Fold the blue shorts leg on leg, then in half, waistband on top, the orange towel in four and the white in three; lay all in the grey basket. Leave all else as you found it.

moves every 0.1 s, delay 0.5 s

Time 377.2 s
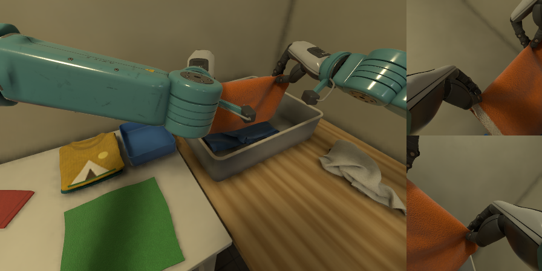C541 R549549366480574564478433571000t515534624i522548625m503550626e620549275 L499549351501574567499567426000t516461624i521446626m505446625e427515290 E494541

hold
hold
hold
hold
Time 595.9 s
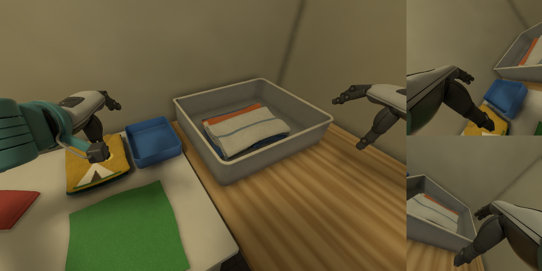C541 R584563332494590542487457590096t516488623i521606624m504606626e634532232 L448563326499591542503542409096t515512623i521394624m504394625e378541266 E494541

hold
hold
hold
hold
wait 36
done
